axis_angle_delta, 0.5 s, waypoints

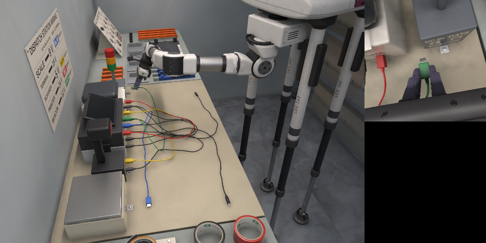R 621 -513 893, 43 -15 -89, -34 -94 0, 18. Base. Camera 1073 865 1649, -38 -72 -57, -88 48 -2

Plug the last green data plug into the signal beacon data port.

position: -0.9 -7.6 -2.0; rotation: -0.46 0.48 -0.75 0.7; gripper: 0.0
base: 0.0 0.0 0.0
